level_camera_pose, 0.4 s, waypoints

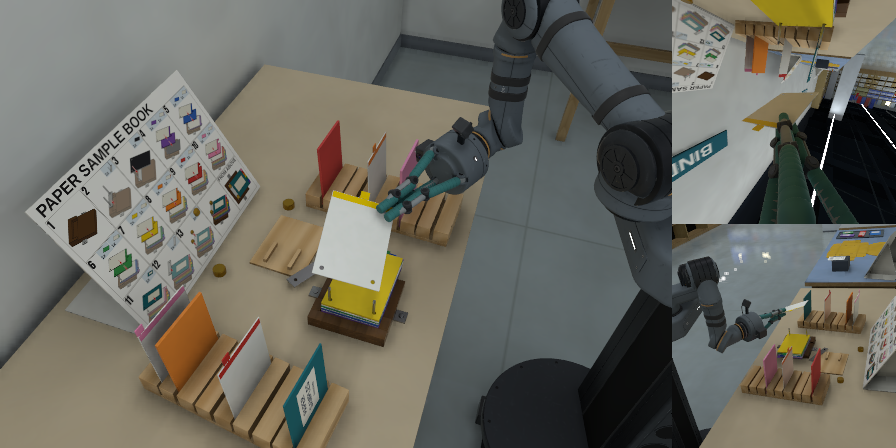R 78 628 639, -74 7 -67, 46 77 -44, 5. Base. Camera 832, 0 72 70, 100 0 0
R520657410426507433546577456005 B500500500

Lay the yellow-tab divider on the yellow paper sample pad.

R525676419416506446548554431000
